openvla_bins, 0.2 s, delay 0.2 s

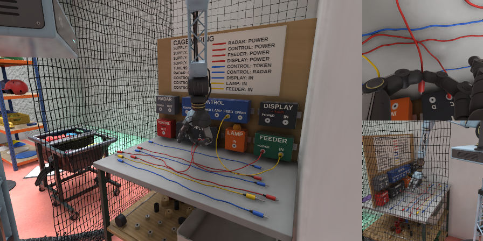R 83 110 902, 5 92 39, -72 -24 65, 0, tips 0 -12 158, 30 99 174, 0 8 160, -30 99 174. Base. Camera 390, 0 -98 -22

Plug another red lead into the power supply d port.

138 134 153 128 116 124 1 128 128 128 128 128 128 128 128 128 128 128 128 128 128 128
